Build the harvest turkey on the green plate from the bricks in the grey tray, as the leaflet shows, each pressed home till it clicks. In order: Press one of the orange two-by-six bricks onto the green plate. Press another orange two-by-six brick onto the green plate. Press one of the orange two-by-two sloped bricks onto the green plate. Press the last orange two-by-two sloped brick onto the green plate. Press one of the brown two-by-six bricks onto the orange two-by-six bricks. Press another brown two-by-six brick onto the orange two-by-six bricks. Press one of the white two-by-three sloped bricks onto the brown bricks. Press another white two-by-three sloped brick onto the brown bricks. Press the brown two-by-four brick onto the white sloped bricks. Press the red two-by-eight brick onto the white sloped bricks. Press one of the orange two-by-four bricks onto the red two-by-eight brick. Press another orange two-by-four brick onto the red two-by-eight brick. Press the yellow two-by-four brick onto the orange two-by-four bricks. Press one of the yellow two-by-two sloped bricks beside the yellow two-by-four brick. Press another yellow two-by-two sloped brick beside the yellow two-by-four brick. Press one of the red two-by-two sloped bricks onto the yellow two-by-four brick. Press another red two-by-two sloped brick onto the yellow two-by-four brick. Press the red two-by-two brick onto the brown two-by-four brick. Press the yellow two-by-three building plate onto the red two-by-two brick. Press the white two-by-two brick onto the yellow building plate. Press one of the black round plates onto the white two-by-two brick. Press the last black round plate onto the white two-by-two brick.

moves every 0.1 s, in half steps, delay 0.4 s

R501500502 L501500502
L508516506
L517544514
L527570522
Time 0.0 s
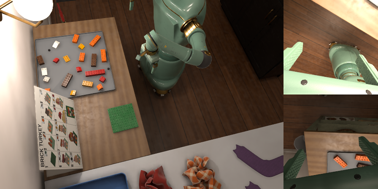C565 R503768532500600500549500413110e483726599 L536767418500600499451501587110e605735409

L532586525
L536594527
R500498500 L538594528
L536594530
L536594530
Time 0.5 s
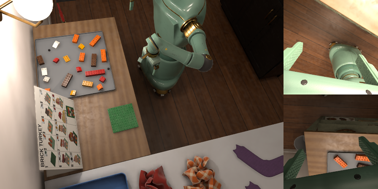C565 R503768532500600500549500413110e483727600 L541781422500600499451501587110e610743406

L536596527
L536596527
L536594527
L536594527
L536594527
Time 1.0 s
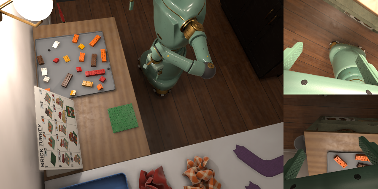C565 R503768532500600500549500413110e483726600 L550808429500600499451501587110e619756404

L536594527
L538594525
L537594524
L535594522
L535596522
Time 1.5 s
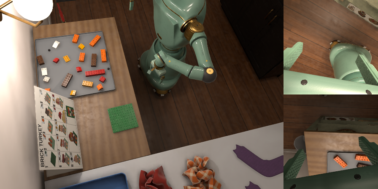C565 R503768532500600500549500413110e483726600 L560836436500600499451501587110e624766404

L535596522e486532502
L535596522
L537594521
L537596521
L531586518
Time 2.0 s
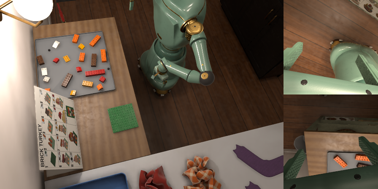C565 R503768532500600500549500413110e483727599 L570863443500600500451500587110e623776405

L527570513
L518542508
L507516505
hold
hold
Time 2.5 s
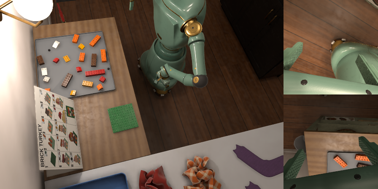C565 R503768532500600500549500413110e483727599 L579888448500600500451500587110e618788407

hold
L500498500499500498500
hold
Le515508505
Le533518511
L502500499e539522514
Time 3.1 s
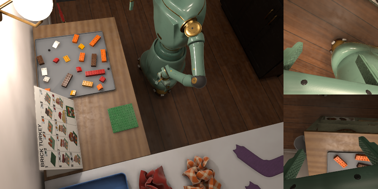C565 R503768532500600500549500413110e483727599 L580890449500600499451500587110e618789407

Le539522514
Le536522517
Le534522518
Le533522519
Le531524521
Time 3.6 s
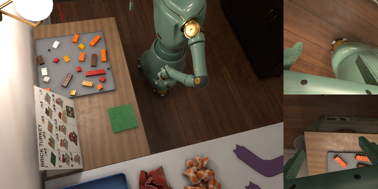C565 R503768532500600500549500413110e483727600 L579890449500600499451501587110e625794410

Le531524521
L498498501e531524524
L498498501498502501500e532526528
L498500501e533528532
Le531532536
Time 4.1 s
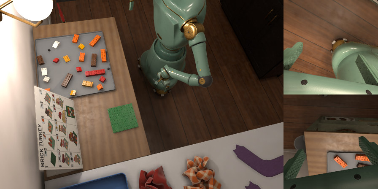C565 R503768532500600500549500413110e483727600 L580890449500600500451501587110e634800415

Le534534542
L498500501e533538548
Le533542556
L498500501e533544566
L498498501500500503500e528546576
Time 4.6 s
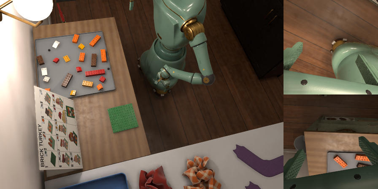C565 R503768532500600500549500413110e483726600 L580890449500600499451501587110e643808425

L498498501e524550585
L497500500e513552595
Le503550601
Le494546600
Le492528565
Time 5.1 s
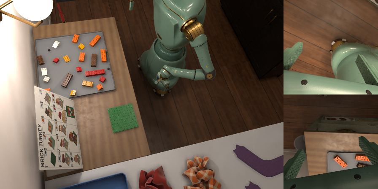C565 R503768532500600500549500413110e483727600 L580890449499600500451500587110e651820444

hold
hold
hold
hold
B501500501
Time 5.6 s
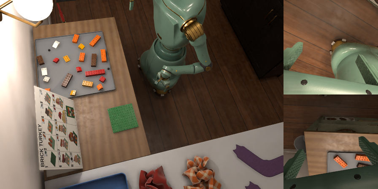C565 R503768532500600500549500413110e483726600 L580890449500600500451500587110e651829463

B503503506
B507506513
B511509521
B514513528
B518516535
B521518541
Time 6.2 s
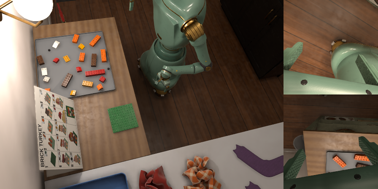C565 R503767528500600500551500414110e481726595 L581890447499600499449500586110e652829462

B523521545
B524523549
B526524552
B527524553
B527524553
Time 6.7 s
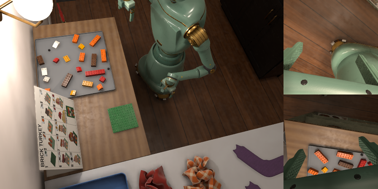C565 R503768501500600500562500422110e472726564 L591890431500600499437500578110e660829456

B526524552
B525523549
B523521545
B520519541
B518516535
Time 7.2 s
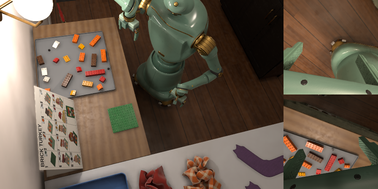C565 R509768462500600500577500436110e467726518 L610890411500600499423500564110e672829450

B515513529
B511510522
B507506513
B503502506
hold
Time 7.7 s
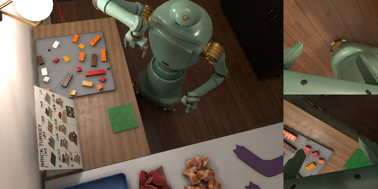C565 R519768435500600500585500448110e469726484 L626890400500600499414500552110e682829447

hold
hold
hold
hold
hold
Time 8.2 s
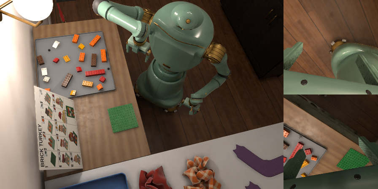C565 R521768431500600500587500450110e469726478 L629890398500600499413500550110e683829447

R498500501499502498500
R493502501499510496500
R483504502499522490500
R472506501498534486500e471540525
R460510503499544480500e465556533
R449516505500556476500e462564548
R435522511502568475500e463572564
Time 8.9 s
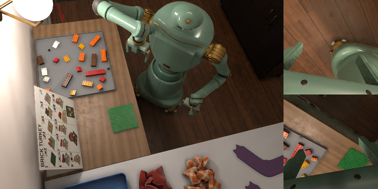C565 R520768431503600500584498445110e467729481 L629890398500600499413500550110e683829447

R425528520505580475500e468576576
R416534531509590474500e478576591 Le500502500
R406540541515598474500e490572604
R401544557520602477500e503560614
R400546573523606480500e520542618
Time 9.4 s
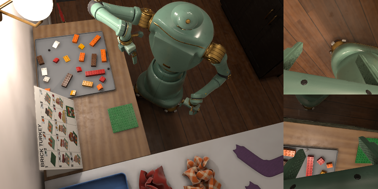C565 R506773432522597493542484411110e458747496 L629890398500600499413500550110e683829447

R400546586527608485500e532528623
R405540601529608491500e542512617
R415532610532606494500e553494610 Le498500501
R426520617531602499500e559474599
R436508616531594505500e562460584
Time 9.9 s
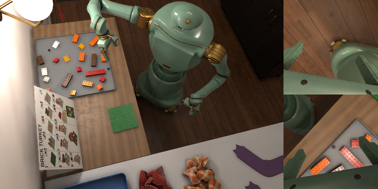C565 R479784448531593481446501416110e460761528 L629890398500600499413500550110e683829447

R448496608528584508500e560454567
R460490598526572509500e555448548
R470484584523562512500e550450536
R479480568520550511500e539456524
R487482549515536508500e529466515
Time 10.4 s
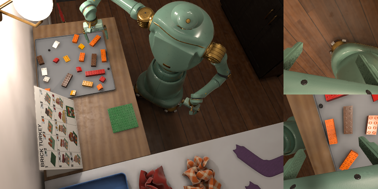C565 R458790478515598485401515499110e476754553 L629890398500600499413500550110e683829447

R489488530509522508500e521476509
R495494515504510505500
hold
hold
hold
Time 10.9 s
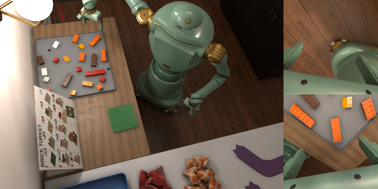C565 R451786497501600499412502548110e486744560 L629890398500600499413500550110e683829447

hold
hold
hold
R502500499
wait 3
R500502500e503490497 L500504500
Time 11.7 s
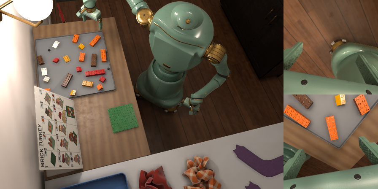C565 R451786498500600500413500550110e487743560 L629890398500600499413500550110e683829447

R500514500502500499500e515476493 L501516502e509506487
R499532498e524474488 L501532502502500499500e516516478
R500544497e527482482 L501544502e513524478
R499552498500502500500e527490482 L501552502e511526480
R500546500e524502482 L500546503e511526482
R501540502e523508483 L500540500e510526484
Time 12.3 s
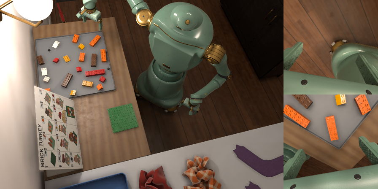C565 R451790498501600501413500550110e489740558 L629894399500600500413501550110e685831444

R501538502e523508483 L500538500e508526485
R501536502e523508480 L500536500e508526485
R500532503e527508479 L500532500e511524482
R501522504498500501500e530506480 L499522498e513518481
R503506503e524494485 L499508498498500501500e510506484
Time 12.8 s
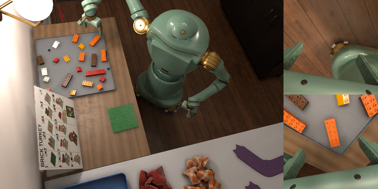C565 R451803498501600501414500550110e496740553 L629907399501600500413501550110e687839440

R503498503498500501500e512490492
Re502496499
hold
hold
R501522504500500500460e491520511
